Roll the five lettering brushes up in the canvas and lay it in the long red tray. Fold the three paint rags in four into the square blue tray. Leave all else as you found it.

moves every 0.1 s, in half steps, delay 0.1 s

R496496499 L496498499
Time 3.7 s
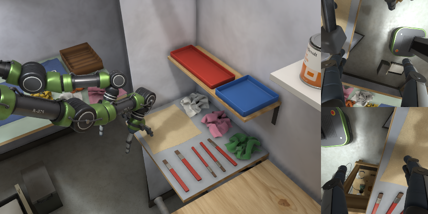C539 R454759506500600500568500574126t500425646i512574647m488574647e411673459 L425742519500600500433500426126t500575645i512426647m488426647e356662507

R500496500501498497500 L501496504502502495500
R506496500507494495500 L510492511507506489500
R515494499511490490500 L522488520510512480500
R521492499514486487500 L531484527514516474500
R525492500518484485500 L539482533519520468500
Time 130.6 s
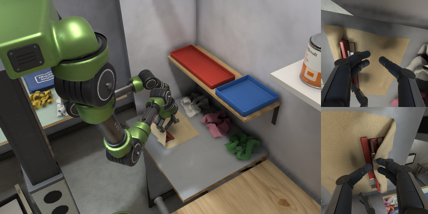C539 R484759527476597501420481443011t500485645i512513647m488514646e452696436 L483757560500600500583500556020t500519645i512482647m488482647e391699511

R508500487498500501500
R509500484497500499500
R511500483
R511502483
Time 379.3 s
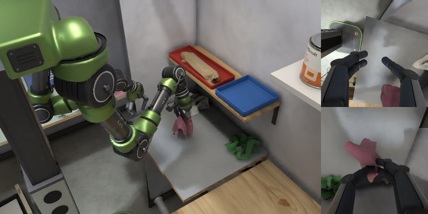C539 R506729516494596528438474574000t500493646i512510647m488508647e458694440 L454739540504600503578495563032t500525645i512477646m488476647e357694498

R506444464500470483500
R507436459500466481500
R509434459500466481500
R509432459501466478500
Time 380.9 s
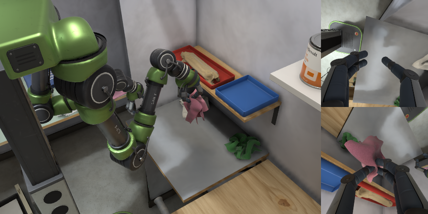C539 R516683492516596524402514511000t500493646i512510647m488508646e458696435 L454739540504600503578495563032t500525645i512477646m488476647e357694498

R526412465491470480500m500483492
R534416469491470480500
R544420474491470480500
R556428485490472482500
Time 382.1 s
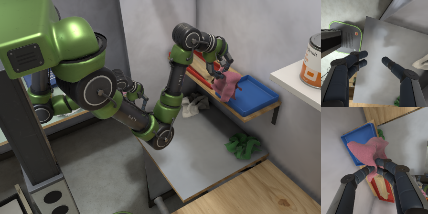C539 R547654490531593520411536471000t500493646i512510647m488508646e483683448 L454739540504600503578495563032t500525645i512477646m488476647e357694498

R587490535498492494500
R584496541500494494500
R583502543501496496500
R581510544501496496500
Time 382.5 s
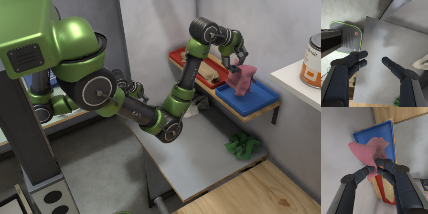C539 R561653496532593519414537466000t500493646i512510647m488508646e490678450 L454739540504600503578495563032t500525645i512477646m488476647e357694497

R579518544
R573528540502498495500
R564534537
R550534529
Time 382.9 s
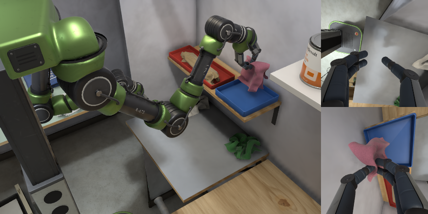C539 R574656504534592520415539465000t500493646i512510647m488508646e494675451 L454739540504600503578495563032t500525645i512477646m488476647e357694497

R538528523
R524516513501500497500
R510508505
hold
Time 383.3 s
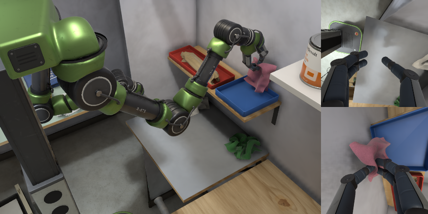C539 R581661508535592521415540465000t500493646i512510647m488508646e494674452 L454739540504600503578495563032t500525645i512477646m488476647e357694497

hold
hold
hold
hold
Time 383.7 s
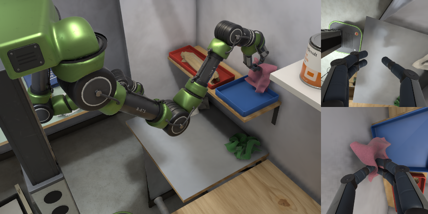C539 R581661507535591521415540465000t500493646i512510647m488508646e494674452 L454739540504600503578495563032t500525645i512477646m488476647e357694497

hold
hold
R495506498
R492512496
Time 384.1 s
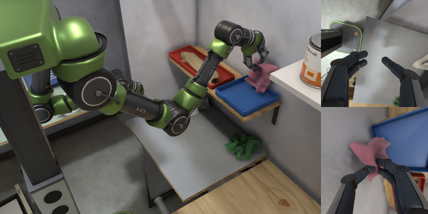C539 R581661507535591521415540465000t500493646i512510647m488508646e494674451 L454739540504600503578495563032t500525645i512477646m488476647e357694497

R489522493
R484526491501500502500
R479530488499500504500
R476528487498500505500
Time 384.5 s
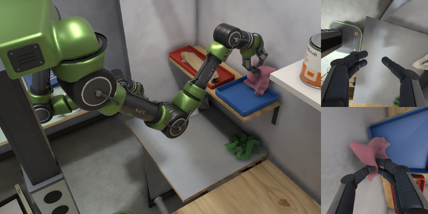C539 R579665506534592521415539465000t500493646i512510647m488508646e492677450 L454739540504600503578495563032t500525645i512477646m488476647e357694497

R476526485496500506500
R473526484494500508500
R473526484494500508500
R473524484494500508500
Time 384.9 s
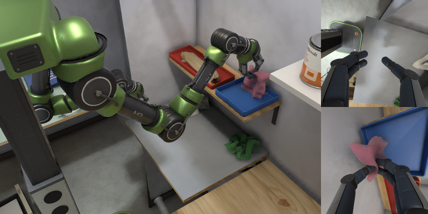C539 R575669505531593519414536465000t500493646i512510647m488508646e490679448 L454739540504600503578495563032t500525645i512477646m488476647e357694497

R473526484494500508500
R475526483494500508500
R476528485495500510500
R476528485495500510500
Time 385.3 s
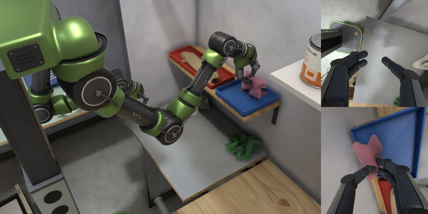C539 R571673502527595516412531464000t500493646i512510647m488508646e487681447 L454739540504600503578495563032t500525645i512477646m488476647e357694497

R478530486493500511500
R478530486493500511500
R479530488492500513500
R479530488494500513500
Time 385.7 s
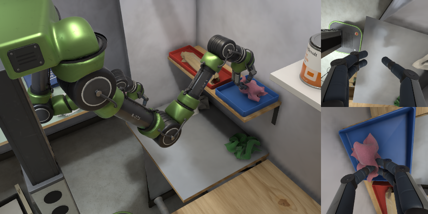C539 R568678500521597513410524463000t500493646i512510647m488508646e486682446 L454739540504600503578495563032t500525645i512477646m488476647e357694497

R481530488494500513500
R481528488493500511500
R483522489494500508500
R487516492496500506500
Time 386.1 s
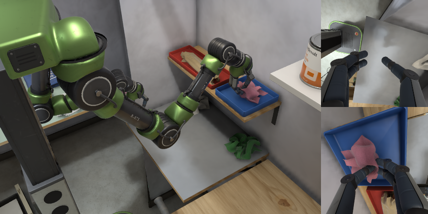C539 R565683498514599509409517462000t500493646i512510647m488508646e485683445 L454739540504600503578495563032t500525645i512477646m488476647e357694497

R492510494
R494504496499500503500
hold
hold
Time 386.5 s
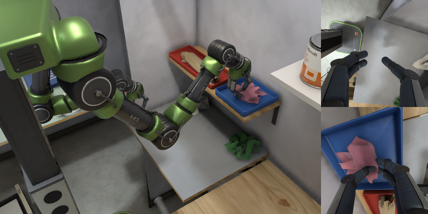C539 R564685498512599507409514462000t500493646i512510647m488508646e485683445 L454739540504600503578495563032t500525645i512477646m488476647e357694497

hold
R497498497t500519489i500484492m500486493
R494498496t500505495i500495496m500497497
R492498496t500490499i500507499m500509500
R492498494t500485500i500511500m500513500
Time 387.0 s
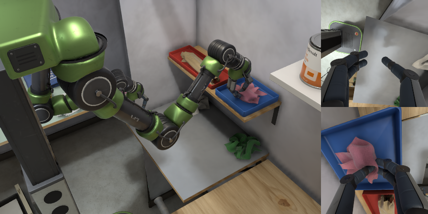C539 R563685497512599507409514462001t500491644i512510645m488509645e485684445 L454739540504600503578495563032t500525645i512477646m488476647e357694497

Rt500484501i500513501m500514501
Rt500491501i500507501m500508501
R497500499t500497501
hold
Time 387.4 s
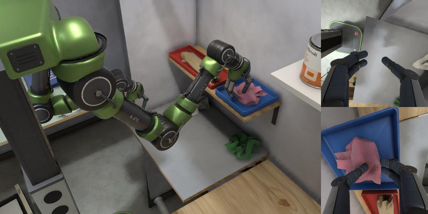C539 R563685497512599507409514462028t500477645i512522647m488522647e484684444 L454739540504600503578495563032t500525645i512477646m488476647e357694497

Rt500502499i500498499m500498499
Rt500506498i500494499m500494499
Rt500507498
Rt500498501i500502501m500502501
Ri500504501m500504501
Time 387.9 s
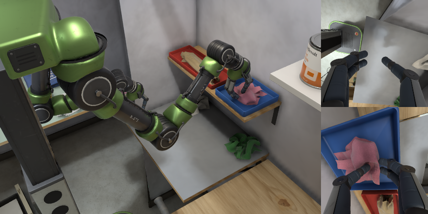C539 R563685497512599507409514462018t500482644i512517646m488517646e484684444 L454739540504600503578495563032t500525645i512477646m488476647e357694497

hold
R497490497t500489500i500511500m500511500
R494480496t500486500i500514500m500514500
R490466495t500489500
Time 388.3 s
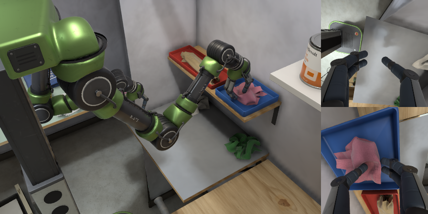C539 R563684497512599507409514462041t500470645i512528647m488528647e485684445 L454739540504600503578495563032t500525645i512477646m488476647e357694497

R488456496
R485450493501500497500
R485448486
R481450481503500497500
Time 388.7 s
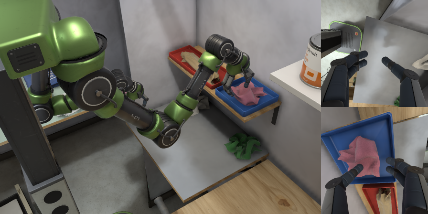C539 R561676496513599508409515462052t500465645i512534647m488534647e486682446 L454739540504600503578495563032t500525645i512477646m488476647e357694497

R481452477502502495500
R478454474504502494500
R477454472504502494500
R477454472504502494500
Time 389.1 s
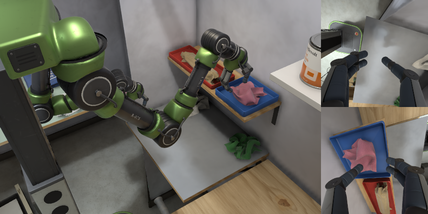C539 R558669492516598510409519463052t500465645i512534647m488534647e486682446 L454739540504600503578495563032t500525645i512477646m488476647e357694497

R477456472502502495500
R478458474502502495500
R479460476502502495500
R482464479502502495500
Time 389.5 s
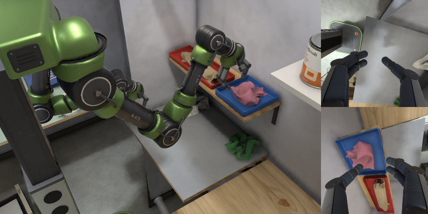C539 R555663488519598511409522464052t500465645i512534647m488534647e487682446 L454739540504600503578495563032t500525645i512477646m488476647e357694497

R485470482502502495500
hold
R494490494
R497496497
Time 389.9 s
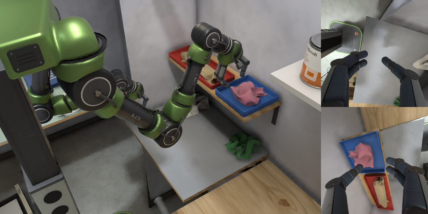C539 R553659486521597512409524465052t500465645i512534647m488534647e487682446 L454739540504600503578495563032t500525645i512477646m488476647e357694498

hold
hold
R504500501503508501500t500505500i500495500m500495500
R512504504507514502500
R524506508510524505500t500505500i500495500m500495500
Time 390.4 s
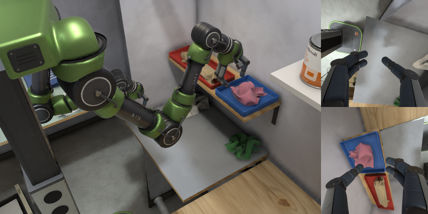C539 R554660486521597513408524468046t500468646i512531647m488531647e488682446 L454739540504600503578495563032t500525645i512477646m488476647e357694498

R532510512512530504500t500505500i500495500m500495500
R537510515515534505500t500505500i500495500m500495500
R537512515517534505500t500503499i500497499m500497499
R537510515517534505500t500510497i500492498m500492498
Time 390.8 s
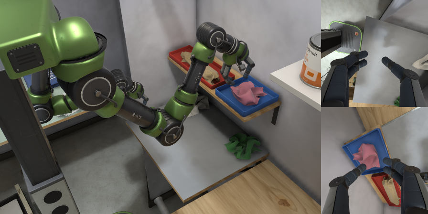C539 R560661489520597516404523486036t500473645i512526647m488526647e489680447 L454739540504600503578495563032t500525645i512477646m488476647e357694497

R537510515517536505500t500503499i500497499m500497499
R537510515515536505500t500508498i500494499m500494499
R537512515515536505500t500496502i500502501m500502501
R535514515515536505500
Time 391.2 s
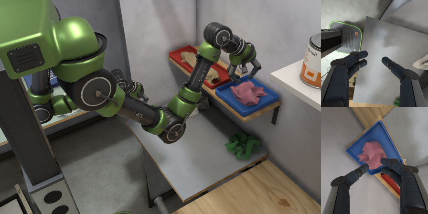C539 R566663491521596521402520508025t500480644i512521645m488521645e491678448 L454739540504600503578495563032t500525645i512477646m488476647e357694497

R535514515515536505500
R533518516515536507500
R533520516516534509500
R532522514516534509500
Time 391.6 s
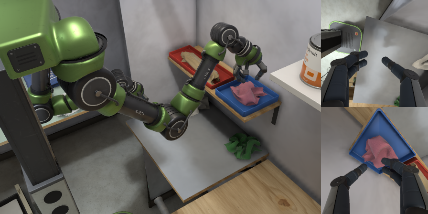C539 R573667495521594525406513531032t500475646i512524646m488524646e493676450 L454739540504600503578495563032t500525645i512477646m488476647e357694497

R532524514514534510500
R531524515514536510500
R531524515514536510500
R529522515514534510500
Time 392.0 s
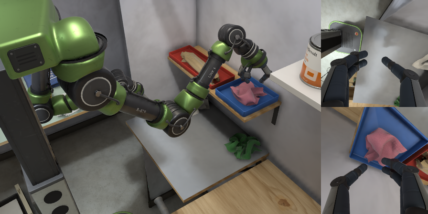C539 R577670497521594528412505547032t500475646i512524646m488524646e495674451 L454739540504600503578495563032t500525645i512477646m488476647e357694497

R526522514514530510500
R523518511512526509500
R518514509508520506500
hold
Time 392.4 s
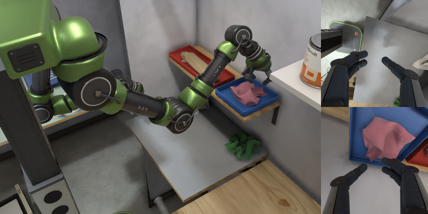C539 R582674500521593531420498560032t500475646i512524646m488524646e498671452 L454739540504600503578495563032t500525645i512477646m488476647e357694497

R503504501503506501500
hold
R497498499
hold
hold
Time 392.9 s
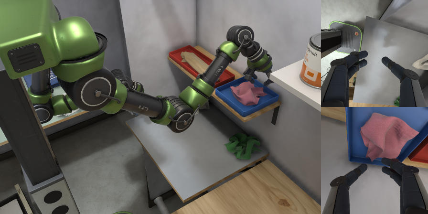C539 R582674500521593532422496562032t500475646i512524646m488524646e498671452 L454739540504600503578495563032t500525645i512477646m488476647e357694497

R500506500t500503499i500499500m500499500
R501516502t500509497i500494498m500494498
R501524502t500503499i500498500m500498500
R501526504t500509497i500493498m500493498
R501526504t500500501i500500501m500500501
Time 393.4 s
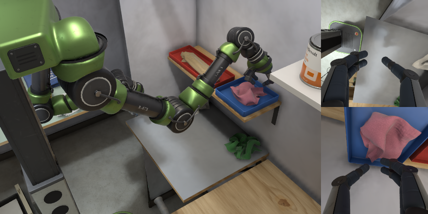C539 R583678500521593532422496562022t500481644i512520646m488520646e497672452 L454739540504600503578495563032t500525645i512477646m488476647e357694497

R501524502t500507498i500494499m500494499
R501518502t500495502i500503501m500503501
hold
R497502499
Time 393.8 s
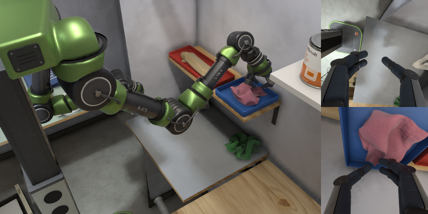C539 R583681501521593532422496562019t500482644i512519646m488519646e497672451 L454739540504600503578495563032t500525645i512477646m488476647e357694497

Rt500497501
hold
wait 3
R500502500
R503506501
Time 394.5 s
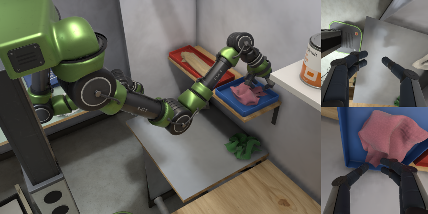C539 R583681501521593532422496562026t500478645i512521646m488521646e497673451 L454739540504600503578495563032t500525645i512477646m488476647e357694497

R505510502
R505512502
R506512504
R504512505
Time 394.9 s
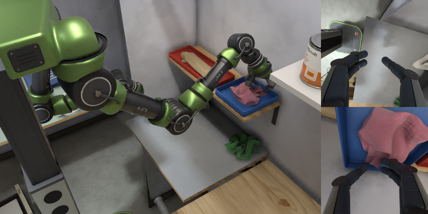C539 R584683502521593532422496562026t500478645i512521646m488521646e497673451 L454739540504600503578495563032t500525645i512477646m488476647e357694497

R503512503
R503510503
hold
hold
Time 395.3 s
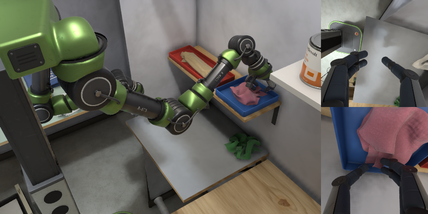C539 R585685503521593532422496562026t500478645i512521646m488521646e497672452 L454739540504600503578495563032t500525645i512477646m488476647e357694497

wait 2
Rt500505500i500496500m500496500
hold
Rt500505500
Rt500505500i500496500m500496500
